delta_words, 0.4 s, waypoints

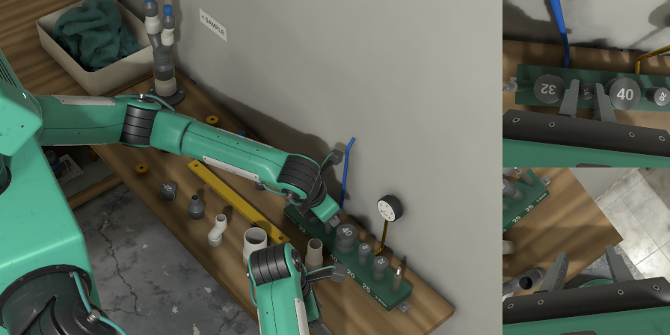R 114 1269 810, 42 91 9, 18 1 -98, 55. L 160 1352 1127, 38 90 24, 55 -1 -83, 22. Base. Camera 2190, -1 73 69, 100 1 0

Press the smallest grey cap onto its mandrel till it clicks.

R up 1 open 1 L up 2 tipaway 0 open 10 B500500500
